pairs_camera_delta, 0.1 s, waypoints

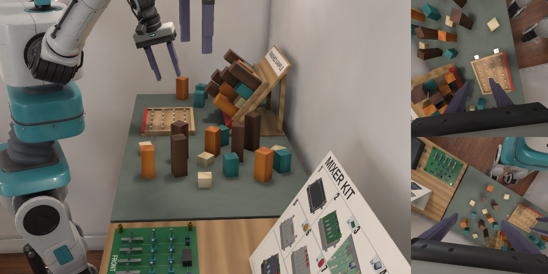R -25 -244 1210, -1 91 42, -42 -38 82, 128. L -125 -211 1577, 26 82 51, -96 18 21, 58. Camera 675, 1 -91 -42

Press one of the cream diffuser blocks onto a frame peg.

R: position x=+0 y=+1 z=+0 rotation rx=+0.1 ry=+0.0 rz=+0.0 | L: position x=-28 y=+87 z=-36 rotation rx=-3.4 ry=-11.5 rz=+1.3
